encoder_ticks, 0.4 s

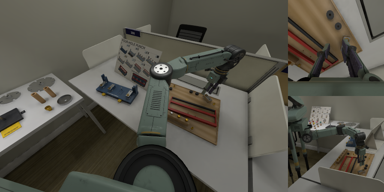R joints -8 98 84 74 -97 -98 80, 756 -296 93, -1 0 -100, 55 -84 -1, 36. Torso joints 566. Base. Head 12 48. Camera 233 16 543, 65 14 -74, 21 -98 0
1955,3164,3009,2887,949,933,2961,36,566,0,0,2048,2184,2594

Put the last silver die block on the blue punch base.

2021,3145,3026,2829,975,956,3045,36,565,0,0,2048,2183,2594
